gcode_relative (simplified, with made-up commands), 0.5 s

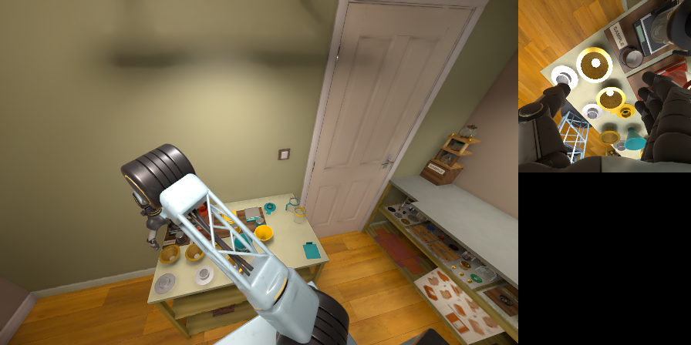R 744 339 200, 1 -1 -100, 67 -74 1, 122, tips 0 -74 176, 30 72 178, 0 72 178, -30 72 178. Base. Camera 18 163 1000, 73 -38 -58, -46 -89 0

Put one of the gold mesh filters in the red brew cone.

G91 G1 X-16.5 Y24.3 Z-86.3 A0.0 B0.0 C6.4 S122.5
